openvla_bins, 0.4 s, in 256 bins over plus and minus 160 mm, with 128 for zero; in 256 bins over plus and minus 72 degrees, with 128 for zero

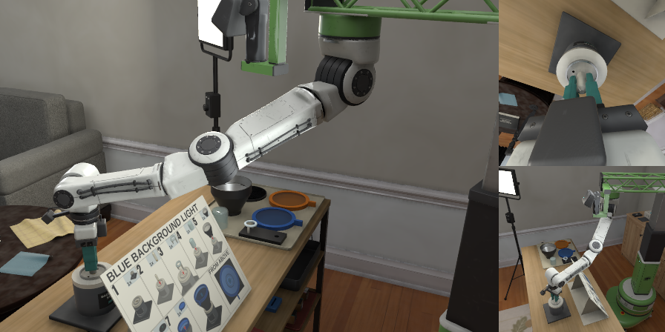R -400 245 1205, -1 93 36, 24 35 -90, 18. Base. Camera 1608, 1 -93 -36

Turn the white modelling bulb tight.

129 128 129 128 128 128 90 128 128 128
